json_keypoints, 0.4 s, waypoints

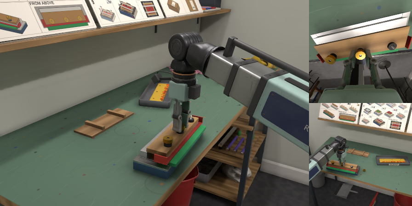R 574 -174 92, 0 0 -100, -8 -100 0, 26. Base. Camera 235 565 469, 47 -81 -36, -86 -51 3
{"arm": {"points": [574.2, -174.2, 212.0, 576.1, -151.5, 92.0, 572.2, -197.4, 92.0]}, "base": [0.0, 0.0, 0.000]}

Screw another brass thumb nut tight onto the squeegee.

{"arm": {"points": [574.1, -174.1, 212.3, 570.5, -146.0, 92.2, 577.6, -202.7, 92.3]}, "base": [0.0, 0.1, 0.000]}
